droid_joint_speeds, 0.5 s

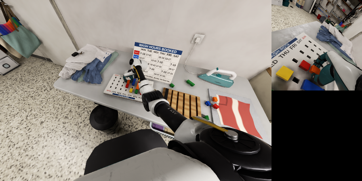R joints 48 0 53 33 -78 -59, 631 -131 792, 0 3 -100, 53 85 2, 19, tips 15 28 124, 24 62 125, 6 62 126, -10 43 56, -22 41 51. Torso joints 329. Base. Head -17 52. Camera 87 -24 1419, 55 -18 -81, -30 -95 1

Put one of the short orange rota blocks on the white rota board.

[0.01, -0.02, -0.07, -0.04, 0.04, -0.01, 0.96, 0.000, 0.000, 0.000, 0.000, 0.000, 0.000, 0.000, 0.000, 0.000, 0.000, 0.000, 0.000, 0.000, 0.000, 0.000, 0.000, 0.000, 0.000, 0.000, 0.00, 0.00]
